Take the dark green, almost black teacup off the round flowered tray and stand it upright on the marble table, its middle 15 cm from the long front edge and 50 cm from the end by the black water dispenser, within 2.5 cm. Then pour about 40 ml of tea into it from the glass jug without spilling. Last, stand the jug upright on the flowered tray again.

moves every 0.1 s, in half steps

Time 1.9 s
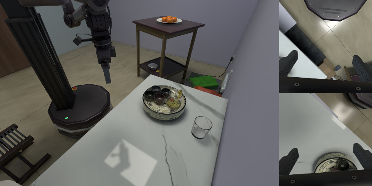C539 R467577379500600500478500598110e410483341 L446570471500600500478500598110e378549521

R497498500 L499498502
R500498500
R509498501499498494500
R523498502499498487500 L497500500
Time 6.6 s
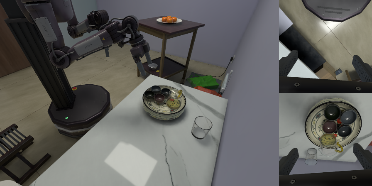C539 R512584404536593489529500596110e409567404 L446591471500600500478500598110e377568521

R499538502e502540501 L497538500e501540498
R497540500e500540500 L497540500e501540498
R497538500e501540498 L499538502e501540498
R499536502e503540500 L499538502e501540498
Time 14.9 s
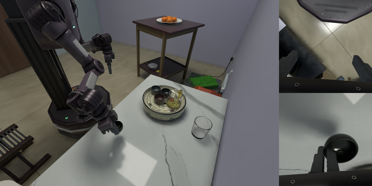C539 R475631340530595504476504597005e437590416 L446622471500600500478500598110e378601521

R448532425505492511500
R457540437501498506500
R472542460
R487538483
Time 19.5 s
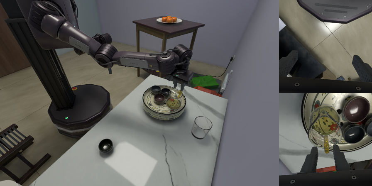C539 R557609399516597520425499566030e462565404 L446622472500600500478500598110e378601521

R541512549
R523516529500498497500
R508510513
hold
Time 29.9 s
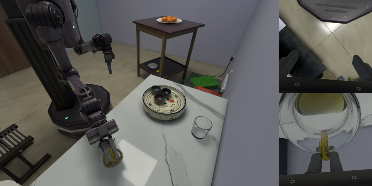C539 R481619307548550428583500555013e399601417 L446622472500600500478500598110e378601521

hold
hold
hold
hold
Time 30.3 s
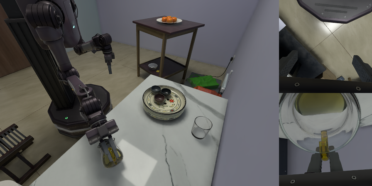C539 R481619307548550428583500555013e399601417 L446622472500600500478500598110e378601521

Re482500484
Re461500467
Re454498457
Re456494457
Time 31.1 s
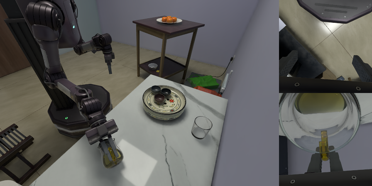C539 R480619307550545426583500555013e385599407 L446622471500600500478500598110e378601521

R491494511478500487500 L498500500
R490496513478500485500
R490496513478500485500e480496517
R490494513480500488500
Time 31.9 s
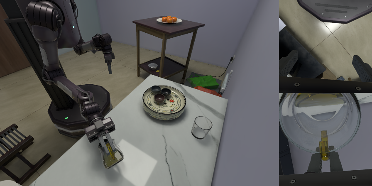C539 R477617312555513418583500556013e378598414 L446622471500600500478500598110e378601521

R495492507493500495500
R497492506493500495500
R497492506493500495500
R497492504496500497500
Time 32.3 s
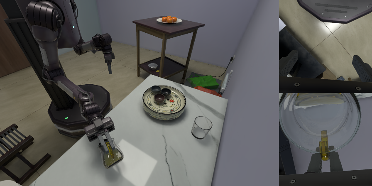C539 R476616313556506417583500556013e378598415 L446622471500600500478500598110e378601521

R497492504496500497500
R497494504496500497500
R497496504496500497500
R497494504496500497500
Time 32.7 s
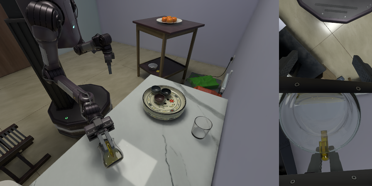C539 R476615314556502417583500556013e378598416 L446622471500600500478500598110e378601521

R497494504496500499500
R497494504496500499500
R496494502496500497500
R496494502
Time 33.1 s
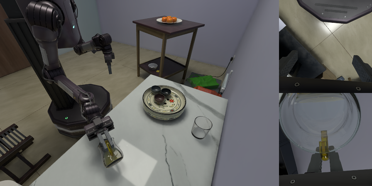C539 R475614315556499417583500556013e377598416 L446622471500600500478500598110e378601521

R496494502498500498500
R497494504496500499500
R497496504496500497500
hold
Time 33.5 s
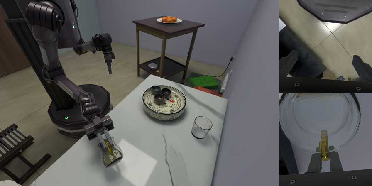C539 R475614315556496417583500556013e377598417 L446622471500600500478500598110e378601521

R498494502498500498500
R496494502498500498500
R496494502498500498500
R498494502498500498500
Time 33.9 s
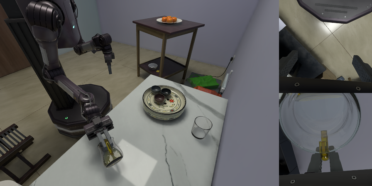C539 R475614316556494417583500556013e377598417 L446622471500600500478500598110e378601521

R498496502498500498500
hold
hold
hold
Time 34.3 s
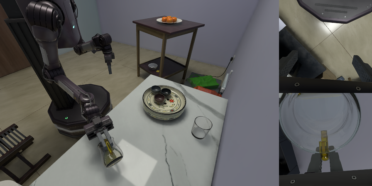C539 R475613316556493417583500556013e377598417 L446622471500600500478500598110e378601521

R500498500
R503502494507500505500
R506508487515500510500
R510512483522500515500
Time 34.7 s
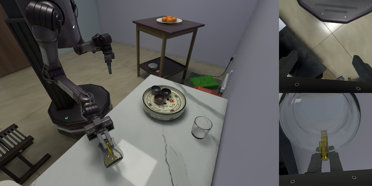C539 R476615314556500417583500556013e377598416 L446622471500600500478500598110e378601521

R512514482526500517500
R512512482526500517500
R510508485524500517500
R508504485524500517500
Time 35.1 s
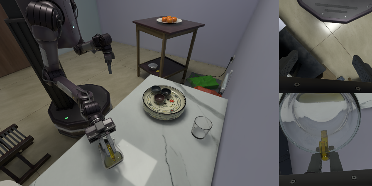C539 R478618310554524419583500556013e380598412 L446622471500600500478500598110e378601521

R508500487526500515500
R508498487524500515500
R507498491522500515500
R503498494516500512500
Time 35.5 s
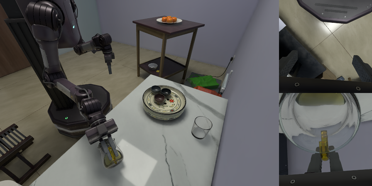C539 R480619307550545426583500556013e384599406 L446622471500600500478500598110e378601521

R499498496511500507500
hold
hold
hold
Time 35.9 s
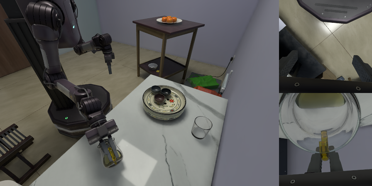C539 R481619307548550428583500556013e385599404 L446622471500600500478500598110e378601521

hold
hold
hold
hold
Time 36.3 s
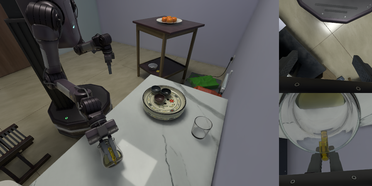C539 R481619307548550428583500556013e385599404 L446622471500600500478500598110e378601521

hold
hold
R500496502502500502500
R504494503504498503500
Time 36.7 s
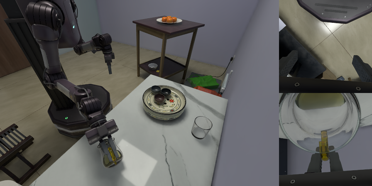C539 R481619307548551428583500556013e386599404 L446622471500600500478500598110e378601521

R513490506509494505500
R524490511513490510500
R537490522520484516500
R548492530525478519500
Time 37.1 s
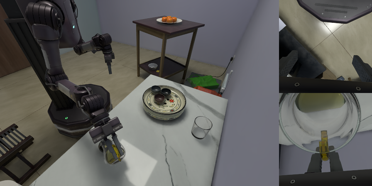C539 R486618309549561438579500562013e391599401 L446622471500600500478500598110e378601521

R560490545525472521500
R572490557523466523500
R579492569521460526500
R582492576519458526500
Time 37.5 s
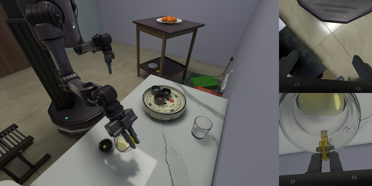C539 R502617321548579463561501580013e411598399 L446622471500600500478500598110e378601521

R583490582518456528500
R582492586516456528500
R580496589514456529500
R574498589510456529500
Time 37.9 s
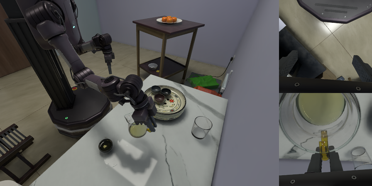C539 R520616340538592488531500595013e432591398 L446622471500600500478500598110e378601521

R570494592505458524500
R568492592502458518500
R564490593501456510500
R560488593501456504500
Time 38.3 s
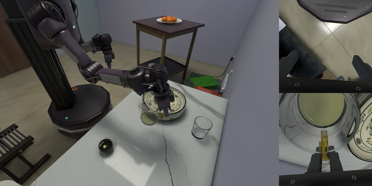C539 R536615360526597500498500600013e445583399 L446622471500600500478500598110e378601521

R558490595502456500500
R558492593502456500500
R556496592500458500500
R552496590500458500500
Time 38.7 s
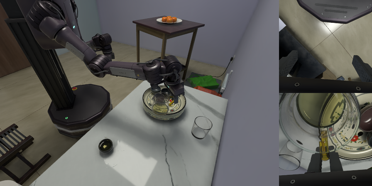C539 R549615380524597509465500594013e453576402 L446622471500600500478500598110e378601521

R547496587500458498500
R545494583500460498500
R540494576500462500500
R533494566500466500500
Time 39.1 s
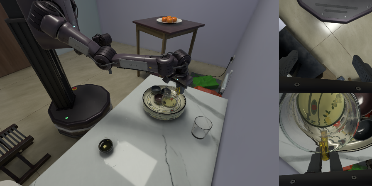C539 R560615399520597516438500578013e462565403 L446622471500600500478500598110e378601521

R525496551500474500500
R517496540500482500500
R509498527500488500500
R504502516500492500500
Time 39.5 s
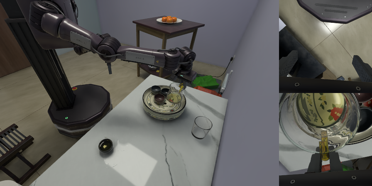C539 R564615408517597520426500567013e467556404 L446622471500600500478500598110e378601521

R501510506
R496518502
R496522502498500500500
R496524501
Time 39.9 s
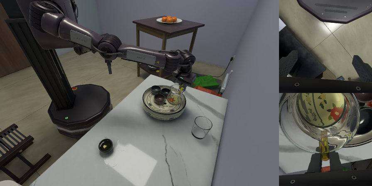C539 R565620409517597520425499566013e468554404 L446622471500600500478500598110e378601521

R496524501
R494526501
R494520501e503496506
R494512501e501500506
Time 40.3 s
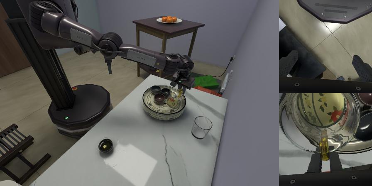C539 R565626408517597520425500566013e468552404 L446622471500600500478500598110e378601521

R494506503e501500506
R494500503e501500506
hold
hold
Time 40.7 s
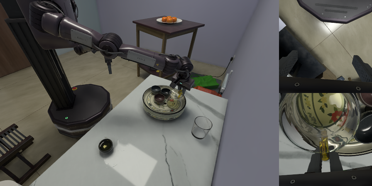C539 R565627409517597520425500566013e468553405 L446622471500600500478500598110e378601521

hold
hold
hold
hold
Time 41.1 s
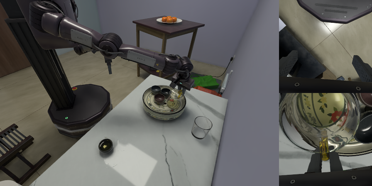C539 R565627409517597520425500566013e468553405 L446622471500600500478500598110e378601521

hold
R494496501500500500521
hold
hold
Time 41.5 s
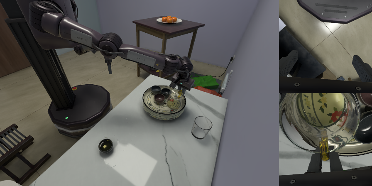C539 R565627408517597520425500566017e468552405 L446622471500600500478500598110e378601521

hold
hold
hold
R494492501
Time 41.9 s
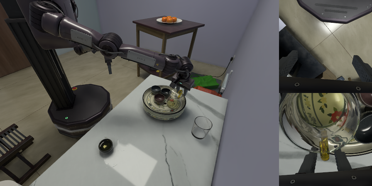C539 R565627408517597520425500566034e468552405 L446622471500600500478500598110e378601521

R492472497
R487450494500500500536
R485432490
R485420490
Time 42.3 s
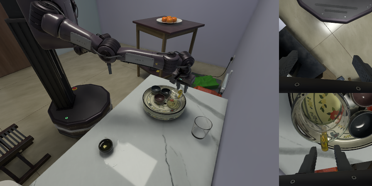C539 R564618407517597519425500566034e466559405 L446622471500600500478500598110e378601521

R489424493
R494438499
R496464502
R498486502
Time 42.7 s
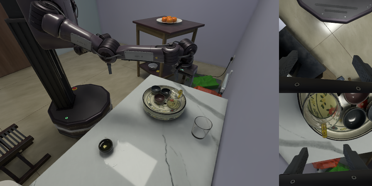C539 R562605406517597520425500566070e466559407 L446622471500600500478500598110e378601521

R498496500
hold
hold
hold
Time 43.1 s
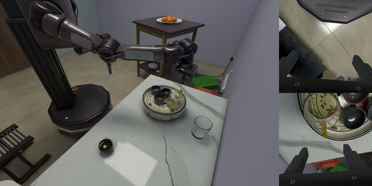C539 R563605406517597520425500566070e466559407 L446622471500600500478500598110e378601521

hold
hold
R496498502
hold
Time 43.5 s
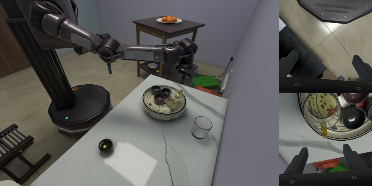C539 R562605406517597520425500566070e466559407 L446622471500600500478500598110e378601521

hold
R496496501
hold
hold
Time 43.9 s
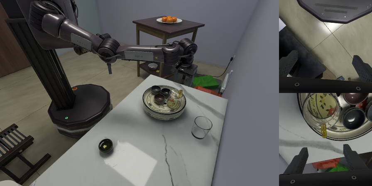C539 R562605406517597520425499566070e466559407 L446622471500600500478500598110e378601521

hold
hold
hold
hold
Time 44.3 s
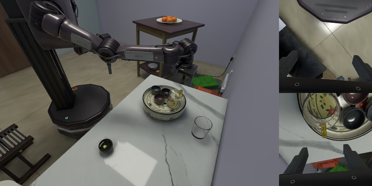C539 R562605406517597520425499566070e466559407 L446622471500600500478500598110e378601521

hold
hold
hold
hold
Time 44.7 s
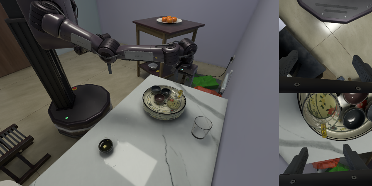C539 R562605406517597520425500566070e466559407 L446622471500600500478500598110e378601521

hold
hold
hold
hold
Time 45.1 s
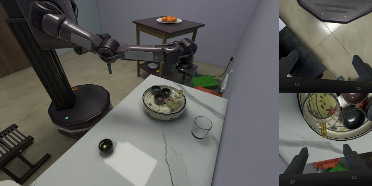C539 R562605406517597520425500566070e466559407 L446622471500600500478500598110e378601521

done
